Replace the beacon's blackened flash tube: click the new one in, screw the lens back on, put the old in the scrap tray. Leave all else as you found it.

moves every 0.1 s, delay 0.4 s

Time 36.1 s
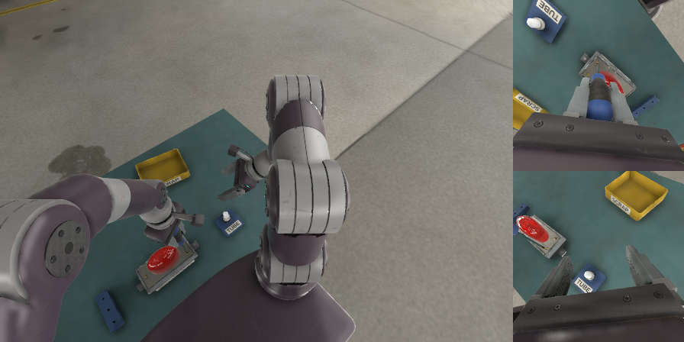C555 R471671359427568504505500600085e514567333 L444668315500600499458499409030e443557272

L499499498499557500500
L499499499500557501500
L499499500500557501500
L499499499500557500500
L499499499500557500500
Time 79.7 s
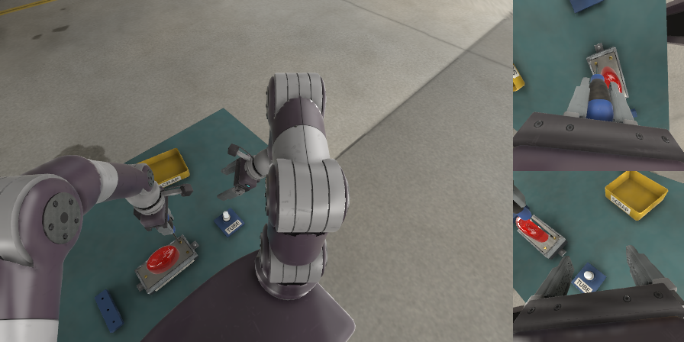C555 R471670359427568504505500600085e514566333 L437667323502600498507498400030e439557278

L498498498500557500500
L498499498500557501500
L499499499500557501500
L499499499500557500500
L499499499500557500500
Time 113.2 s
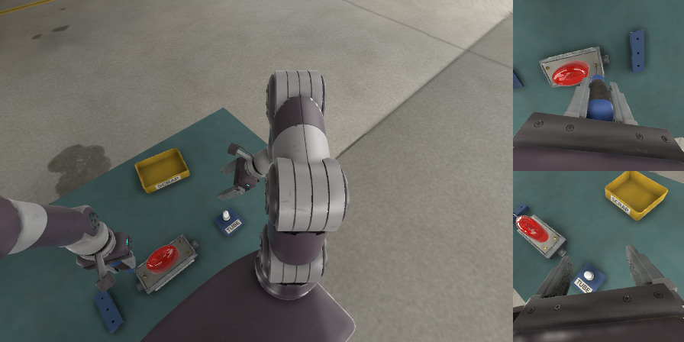C555 R471670359427568504505500600085e514565333 L415666296498600496402497479030e428550264

L500499500499557500500
L500499500500557500500
L500499501500557500500
L500499501500557501500
L501499500500557501500
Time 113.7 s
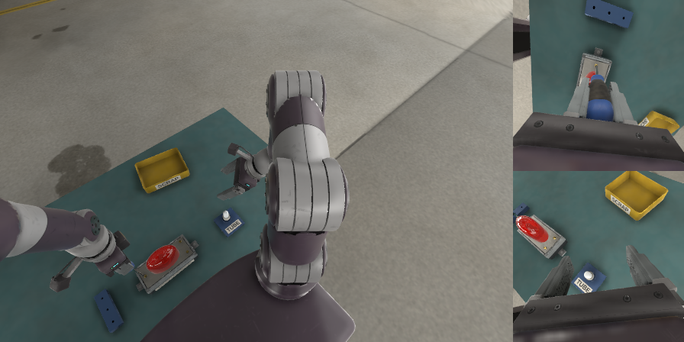C555 R471670359427568504505500600085e514565333 L414666297495600500436497577030e428549264

L502499499500557500500
L502499499500553500500
L501499499500533500500
L500499499500512500500
hold
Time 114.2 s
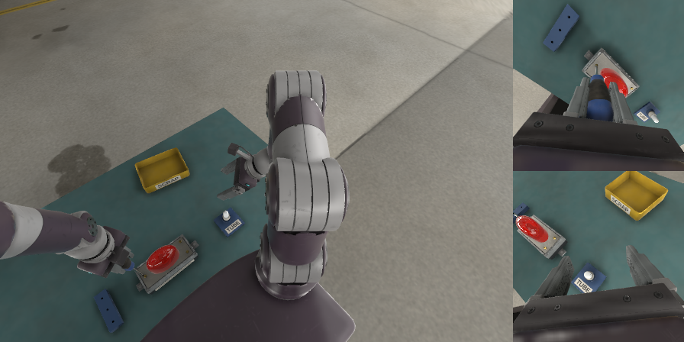C555 R471670359427568504505500600085e514565333 L414666298497600504539497592030e428548263

hold
L500503499
L501506499
L501504498
L500501498
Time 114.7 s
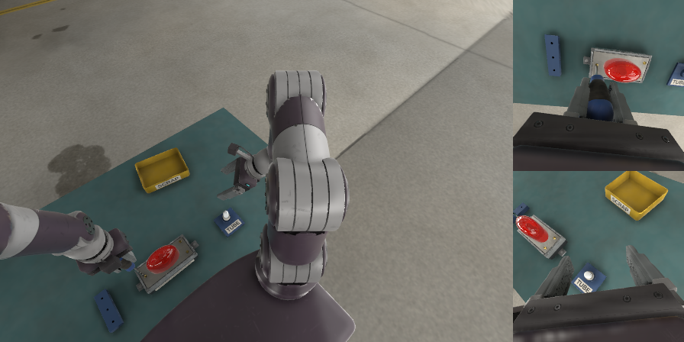C555 R471670359427568504505500600085e514565333 L414666298500600505579497561030e427548263

hold
hold
L499501498500476500500
L499501497500452500500
L499501497500444500500
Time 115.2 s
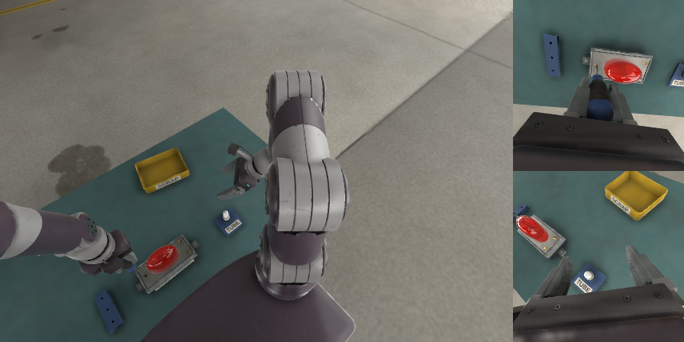C555 R471670359427568504505500600085e514565333 L414667298500600505579497561030e427549265

L500501497500442500500
L500501497500442500500
L500501497501443499500
L500501497501442499500
L500501497500442499500
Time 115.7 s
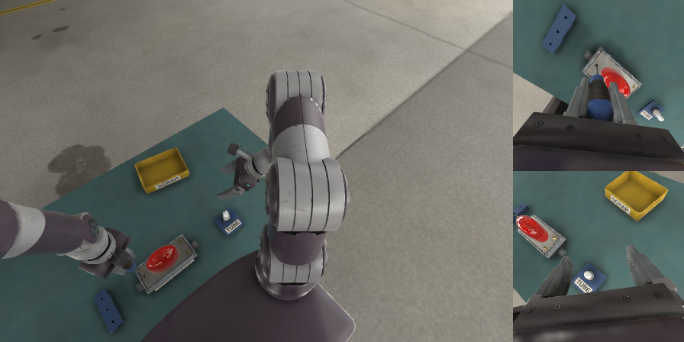C555 R471670359427568504505500600085e514565333 L414667298496600504523497597030e427549265

L501501497500442500500
L501501497500442500500
L501501497500442500500
L501501497501442500500
L501501498501442500500
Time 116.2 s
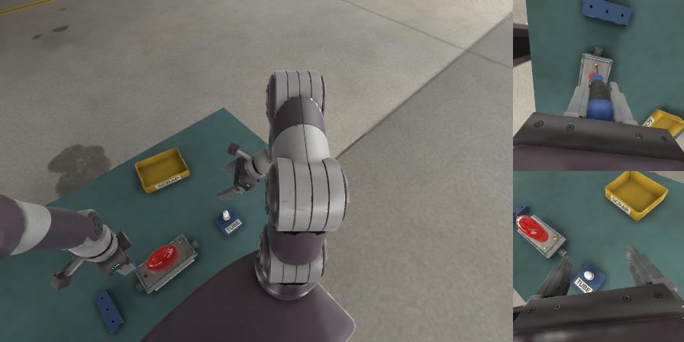C555 R471670359427568504505500600085e514565333 L414667297495600499424497565030e428550265

L501501498500442499500
L501501499500443500500
L501501499500442500500
L501501499500442500500
L501501499501442500500
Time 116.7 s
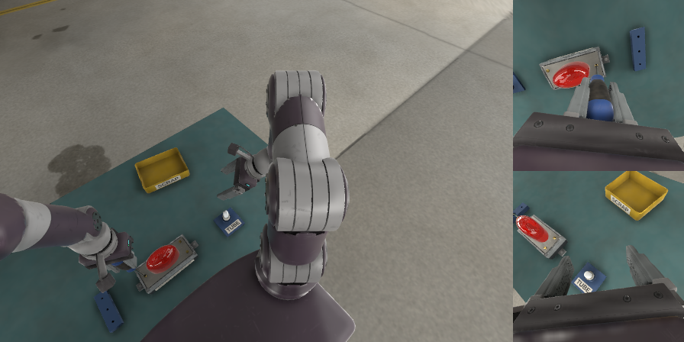C555 R471670359427568504505500600085e514565333 L415667297499600496407497463030e428550265

L501501499501442500500
L500501499500442500500
L500501500500442500500
L500500500500446500500
L500498499500467500500
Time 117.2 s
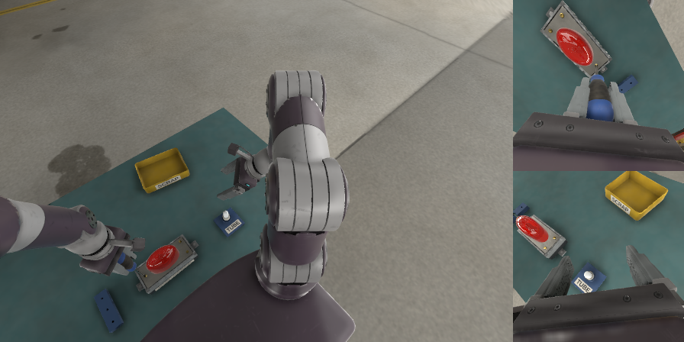C555 R471670359427568504505500600085e514565333 L415667297503600497490498401030e427551265

L500495498500492500500
L501495497500522500500
L501497497500546500500
L500499497500555500500
L500499497499556500500
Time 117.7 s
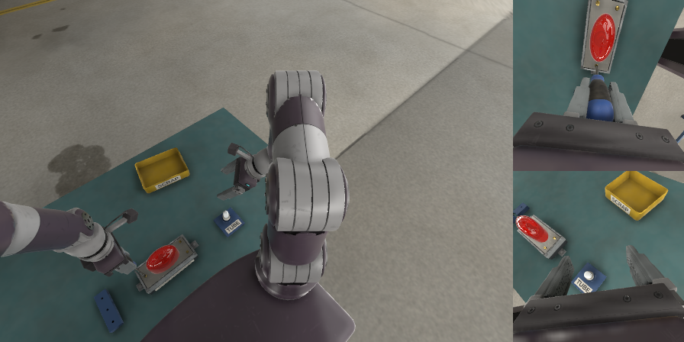C555 R471670359427568504505500600085e514565333 L416667298504600501567498425030e426550264

L500499497499556500500
L499499497500557500500
L499499497500557500500
L499499498500557500500
L498499498500557500500
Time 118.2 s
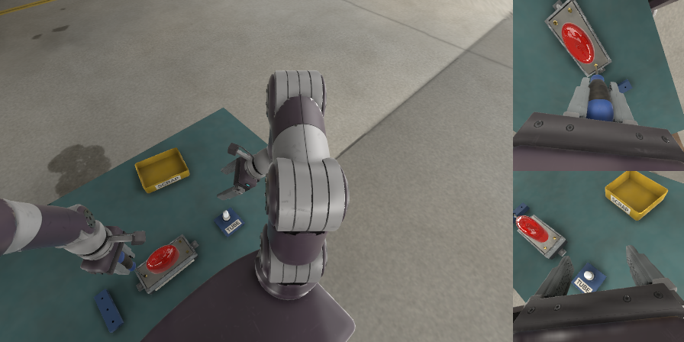C555 R471670359427568504505500600085e514565333 L416666297503600496484497401030e427550264

L498499498500557500500
L498499499500557501500
L498499500500557501500
L499499500500557500500
L499499499499557500500
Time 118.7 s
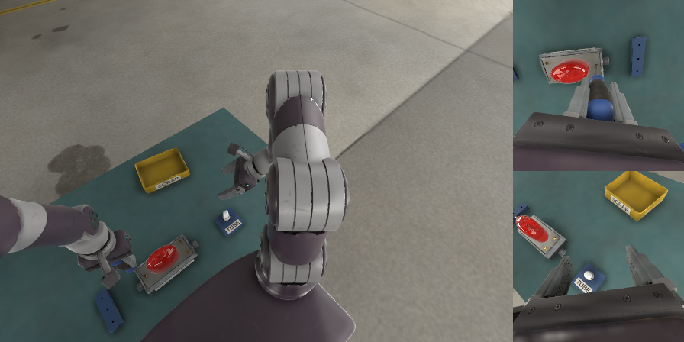C555 R471670359427568504505500600085e514565333 L415666296499600495405497468030e428550264

L499499500500557500500
L500499500500557500500
L500499500500557501500
L500499501500557500500
L500500500500557500500
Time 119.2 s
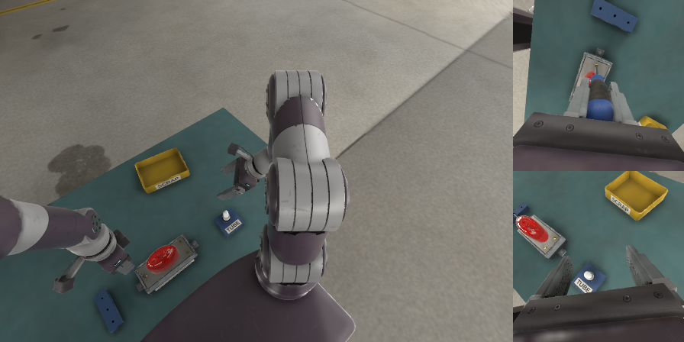C555 R471670359427568504505500600085e514565333 L414666297495600499428497570030e428549264

L501500500500557500500
L501499500500557500500
L501499500500553500500
L501502499501533500500
L501504498501512500500
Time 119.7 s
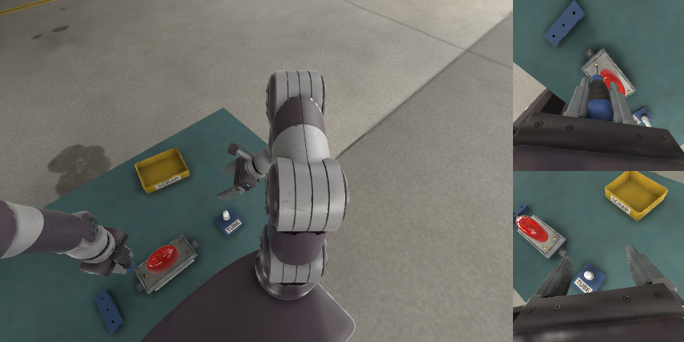C555 R471670359427568504505500600085e514565333 L414666298497600504528497596030e428548264

L500503498
hold
hold
L500501498500476500500
L499501498500452500500
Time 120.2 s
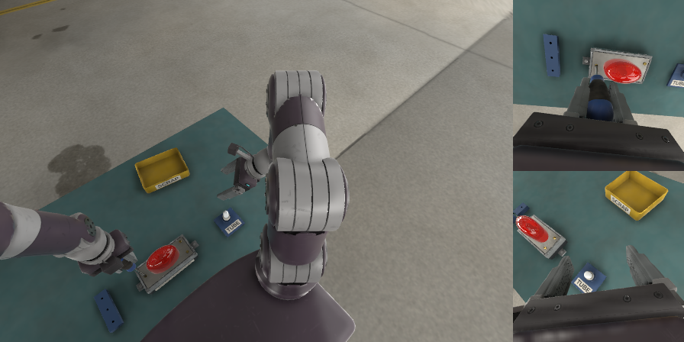C555 R471670359427568504505500600085e514565333 L415667298500600505579497561030e427549264

L499501498501443499500
L499501497501442499500
Re500500501 L500501498501442500500e504504499
L500501498500442500500
L500501498501442499500
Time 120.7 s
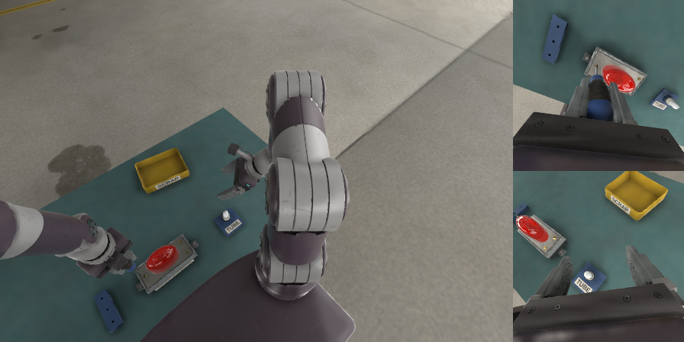C555 R471670359427568504505500600085e514565333 L414667298497600505544497590030e427549265

L500501497501442499500
L501501498501442500500
L501501498500442500500
L501501498501442500500
L501501498501441500500
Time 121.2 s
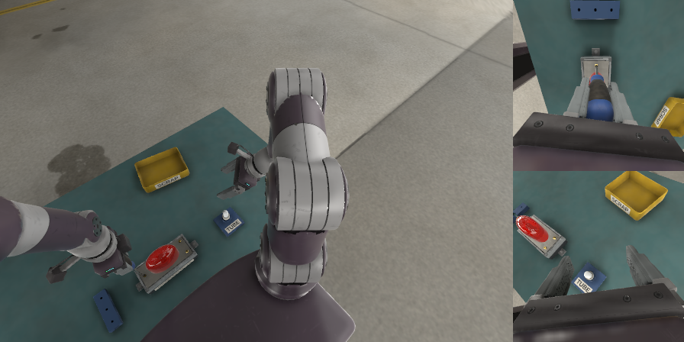C555 R471669359427568504505500600085e514564334 L414666297495600500441497580030e428549264

L501501498501441500500
L500501498501442500500
L500501499500442500500
L501501499500442500500
L501501499500442500500
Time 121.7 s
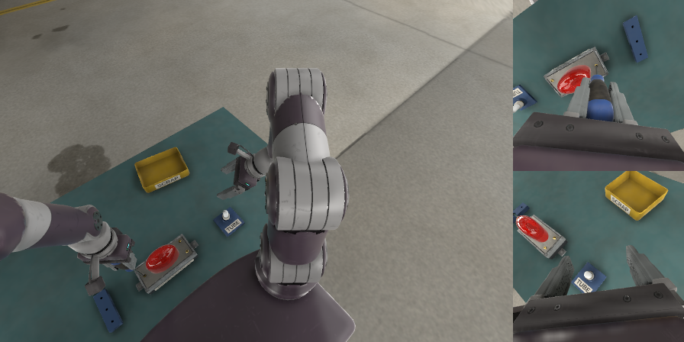C555 R471669359427568504505500600085e514564334 L415666297497600495401496484030e428550265

L500501499500442500500
L500501499500442500500
L501501499500442500500
L501501499500442500500
L501500500500446500500
